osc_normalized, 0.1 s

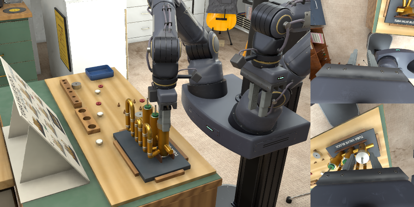R 422 171 1009, 0 0 -100, 28 96 0, 46. L 267 377 1124, -1 0 -100, 0 -100 0, 29. Base. Camera 856 996 1583, -39 -79 -48, -90 44 1

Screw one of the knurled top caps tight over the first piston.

[0.002, -0.001, -0.002, -0.004, 0.000, 0.222, 0.16, 0.000, -0.002, 0.001, 0.000, 0.000, 0.000, 0.47, 0.000, 0.000, 0.000]
